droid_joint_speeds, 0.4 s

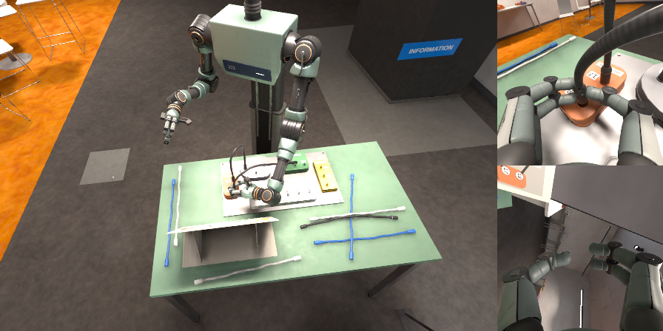R joints -14 11 129 51 -30 -59, 532 -163 421, 90 44 -1, -17 36 92, 23, tips 0 -20 129, 12 19 131, -12 20 131. L joints 18 3 43 69 -88 -41, 434 50 77, -12 -92 -37, -96 20 -18, 10, tips 0 15 129, 12 -13 130, -12 -11 131. Torso joints 887. Base. Camera 1054 489 1188, -54 -30 -78, -44 90 -4

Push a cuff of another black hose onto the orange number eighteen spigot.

[0.02, -0.01, -0.02, 0.00, -0.01, 0.00, 0.82, 0.000, 0.000, 0.000, 0.000, 0.000, 0.000, 0.000, 0.000, 0.000, 0.18, 0.00, -0.43, 0.00, 0.08, -0.23, 1.00, 0.000, 0.000, 0.000, 0.000, 0.000, 0.000, 0.000, 0.000, 0.000, -0.001, 0.000, 0.000, 0.000]
